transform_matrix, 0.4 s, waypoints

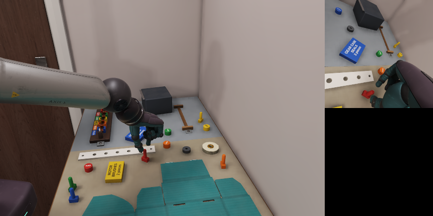R 440 291 60, 0 0 -100, 39 92 0, 11, tips 15 29 124, 15 65 125, 6 44 74, -10 40 66, -22 40 59. Base. Camera 605 -289 483, -16 88 -45, 99 17 -3
matrix: -0.921 0.389 -0.001 0.440 0.389 0.921 -0.004 0.291 -0.001 -0.004 -1.000 0.060; gripper: 0.011; thumb: 0.015 0.029 0.124; index: 0.015 0.065 0.125; middle: 0.006 0.044 0.074; ring: -0.010 0.040 0.066; little: -0.022 0.040 0.059
base: 0.000 0.000 0.000

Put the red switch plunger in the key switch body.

matrix: -0.922 0.388 -0.001 0.440 0.388 0.922 -0.004 0.291 -0.001 -0.004 -1.000 0.040; thumb: 0.015 0.028 0.124; little: -0.021 0.040 0.059
